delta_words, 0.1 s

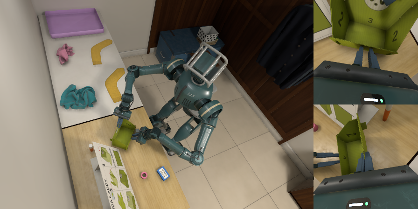R -49 1180 593, -18 82 -55, -96 -4 27, 1. L 58 1238 542, -60 78 16, 26 0 97, 16. Base. Camera 1300, 15 82 55, 98 -18 0

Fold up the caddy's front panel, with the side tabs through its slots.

R right 6 down 4 near 3 ccw 1 close 1 L left 5 up 1 away 2 tipleft 1 B500500500
